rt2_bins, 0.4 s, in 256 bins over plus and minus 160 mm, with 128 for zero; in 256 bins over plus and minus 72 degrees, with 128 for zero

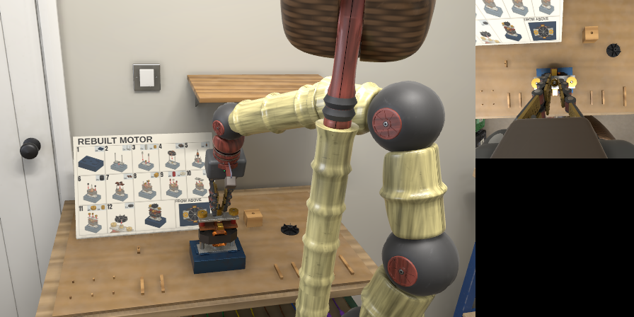R 519 100 188, 33 -7 -94, -21 -98 0, 15. Base. Camera -439 520 766, 83 -40 -39, -42 -91 5

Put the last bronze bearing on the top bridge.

0 126 128 131 128 128 128 238 128 128 128
